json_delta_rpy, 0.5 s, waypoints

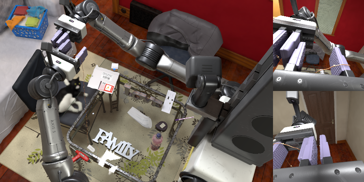R 654 23 1819, 0 100 0, 100 0 0, 10. L 594 8 1808, 0 -100 0, -100 0 0, 54. Base. Camera 191 420 2482, 19 -47 -86, -88 -46 6

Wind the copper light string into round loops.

{"right": {"position": {"x": 1.1, "y": -33.7, "z": -1.0}, "rotation": {"roll": 0.3, "pitch": 0.4, "yaw": 0.0}, "grip": 0.38}, "left": {"position": {"x": 0.1, "y": 0.2, "z": -0.9}, "rotation": {"roll": 0.0, "pitch": -0.1, "yaw": 0.0}}, "base": {"forward": 0.0, "left": 0.1, "turn_left": 0.0}}
